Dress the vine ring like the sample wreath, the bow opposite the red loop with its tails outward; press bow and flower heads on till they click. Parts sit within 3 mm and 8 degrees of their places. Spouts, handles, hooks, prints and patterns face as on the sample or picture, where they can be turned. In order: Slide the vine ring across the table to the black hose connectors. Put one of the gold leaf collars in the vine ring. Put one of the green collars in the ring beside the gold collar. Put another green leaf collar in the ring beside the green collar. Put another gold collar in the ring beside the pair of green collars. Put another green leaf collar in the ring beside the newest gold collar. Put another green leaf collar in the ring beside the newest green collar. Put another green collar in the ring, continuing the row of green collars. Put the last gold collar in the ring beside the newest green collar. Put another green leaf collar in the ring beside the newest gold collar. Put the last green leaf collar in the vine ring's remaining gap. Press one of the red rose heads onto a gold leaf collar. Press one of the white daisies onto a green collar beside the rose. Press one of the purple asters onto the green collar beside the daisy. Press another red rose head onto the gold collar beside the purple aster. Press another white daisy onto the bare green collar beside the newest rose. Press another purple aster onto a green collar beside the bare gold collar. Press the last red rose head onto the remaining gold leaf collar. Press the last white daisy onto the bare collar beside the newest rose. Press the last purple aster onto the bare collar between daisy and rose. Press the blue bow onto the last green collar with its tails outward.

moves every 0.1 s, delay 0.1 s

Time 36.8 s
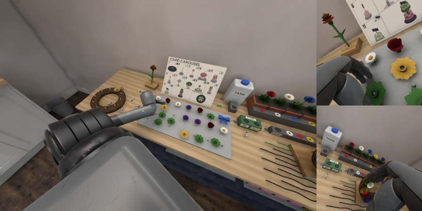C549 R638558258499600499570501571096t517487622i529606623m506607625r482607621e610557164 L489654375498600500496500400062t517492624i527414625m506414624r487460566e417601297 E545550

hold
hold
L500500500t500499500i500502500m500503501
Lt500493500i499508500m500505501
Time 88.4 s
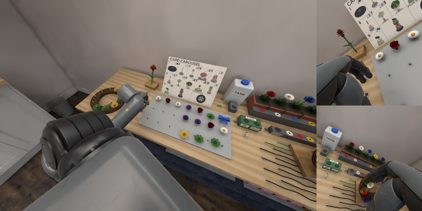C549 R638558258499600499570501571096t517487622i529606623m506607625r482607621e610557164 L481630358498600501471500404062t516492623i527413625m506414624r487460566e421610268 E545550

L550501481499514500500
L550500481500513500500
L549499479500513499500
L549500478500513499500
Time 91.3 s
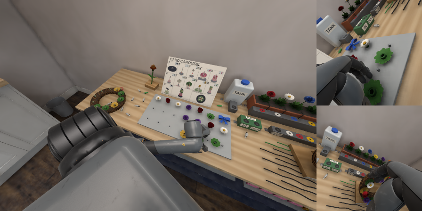C549 R638558258499600499570501571096t517487622i529606623m506607625r482607621e610557164 L562656315499600501415499447063t516492623i527413625m506414624r487460566e455621290 E545550

Lt500496500i500502500m500503500
Lt500494500i499508500m500508500
Li499510500m500505500
Lt500495500i500505500m500505500
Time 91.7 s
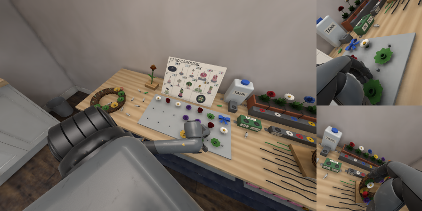C549 R638558258499600499570501571096t517487622i529606623m506607625r482607621e610557164 L562656315499600501415499447054t517488623i527418625m506419624r487460566e455621290 E545550

Lt501500500i500499500m500500501
Lt501496500i500501500m500501500r500500499
Lr500500497
Lt500496500i500503500m500502500
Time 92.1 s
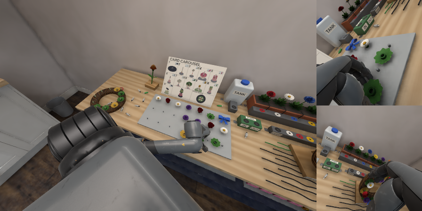C549 R638558258499600499570501571096t517487622i529606623m506607625r482607621e611557164 L562656315499600501415499447052t517487623i527419625m506420625r487460565e455621290 E545550

Lr500500497
Lr500499498
L500500500t500496500r500499498
L500499500
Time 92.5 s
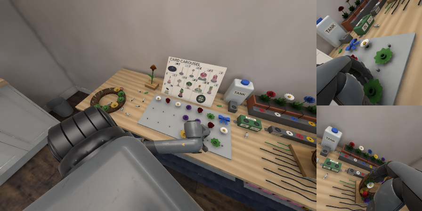C549 R638558258499600499570501571096t517487622i529606623m506607625r482607621e610557164 L562656315499600501415499447051t517487624i527420625m506420625r487459562e455621290 E545550

L500494500
L499487500
L496477502500499500500
L492469505500497500500
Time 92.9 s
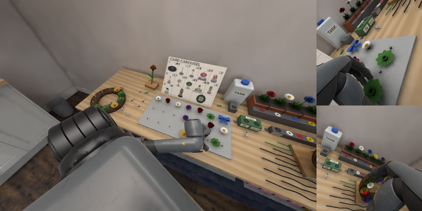C549 R638558258499600499570501571096t517487622i529606623m506607625r482607621e610557164 L562650315499600501415499447051t517487624i527419625m506420625r487459561e455621290 E545550

L481466512500496500500
L470468519500496500500
L462475524500495500500
L457483527500495500500
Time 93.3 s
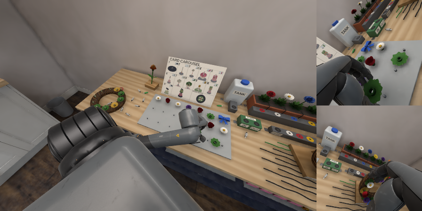C549 R638558258499600499570501571096t517487622i529606623m506607625r482607621e610557164 L550637323499600501419500441051t517487624i527419625m506420625r487459561e448620291 E545550

L456490527500495500500
L455495527500494501500
L454499526500493501500
L454500526500493500500
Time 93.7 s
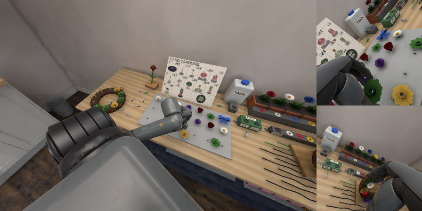C549 R638558258499600499570501571096t517487622i529606623m506607625r482607621e610557164 L530634334499600500425500434051t517487624i527419625m506420625r487459561e434616287 E545550

L453500526500493500500
L453500525500493500500
L453500524501493501500
L453500523501493501500
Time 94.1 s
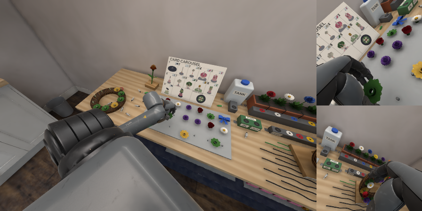C549 R638558258499600499570501571096t517487622i529606623m506607625r482607621e611557164 L509634345499600500432500427051t517487624i527419625m506420625r487459561e422610280 E545550

L452500523500492500500
L451500523500492500500
L451500522500492501500
L451500521500492501500t499496500m500502499
